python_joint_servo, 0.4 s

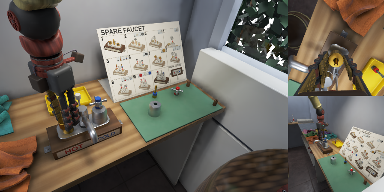R joints -43 24 38 87 0 30 -97, 441 385 968, 1 0 -100, 64 77 0, 40. Torso joints 380. Camera 57 256 1350, 76 -20 -62, -19 -98 9
arm.servo_j([-0.754, 0.419, 0.668, 1.519, -0.007, 0.527, -1.687])
arm.gripper.move(0.040)
torso.move(0.380)

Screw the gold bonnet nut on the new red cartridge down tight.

arm.servo_j([-0.753, 0.415, 0.671, 1.522, 0.003, 0.523, -0.813])
arm.gripper.move(0.030)
